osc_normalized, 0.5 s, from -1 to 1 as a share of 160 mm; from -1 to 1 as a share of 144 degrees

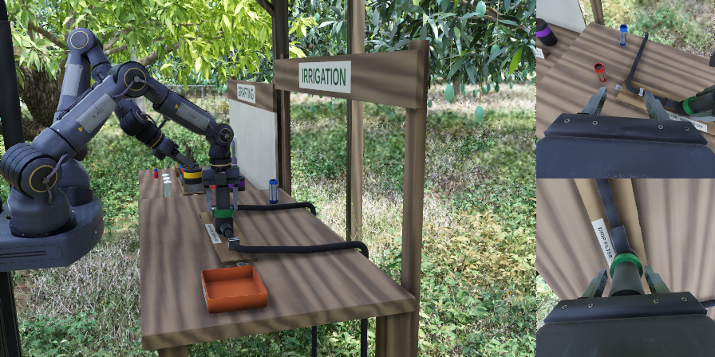R 539 34 95, 0 0 -100, 99 -11 0, 67. L 435 238 201, 69 26 -67, 36 -93 0, 68. Base. Camera 429 -1528 515, 16 96 -21, 99 -17 -3

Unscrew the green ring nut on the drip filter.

[-0.002, 0.001, -0.001, 0.000, 0.001, -0.315, 0.50, 0.000, 0.002, 0.000, 0.000, 0.000, 0.000, -0.23, 0.000, 0.000, 0.000]
